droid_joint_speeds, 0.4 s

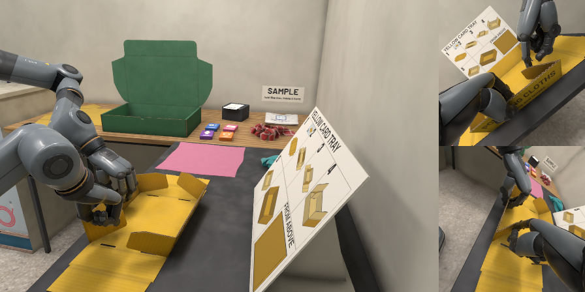R joints 17 19 -21 115 38 -94 -20, 504 -102 51, -8 -13 -99, 50 85 -15, 0, tips 35 77 95, 30 111 120, 6 40 65, -13 38 59. L joints 50 60 -80 124 17 -56 76, 508 58 37, 7 -3 -100, -93 36 -7, 0, tips 17 -39 123, 24 -53 124, 6 -53 123, -13 -51 120. Torso joints 632. Base. Camera 721 -630 444, 7 93 -35, 100 -7 1

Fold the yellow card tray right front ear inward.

[-0.02, 0.06, 0.15, -0.04, 0.18, 0.04, -0.19, 1.00, 0.000, 0.000, 0.000, 0.000, -0.002, 0.002, 0.000, 0.000, 0.000, 0.000, 0.000, 0.000, 0.00, 0.00, 0.00, 0.00, 0.00, 0.00, 0.00, 1.00, 0.000, 0.000, 0.000, 0.000, 0.000, 0.000, 0.000, 0.000, 0.000, 0.000, 0.000, 0.000, 0.000, 0.000, 0.000, 0.000]
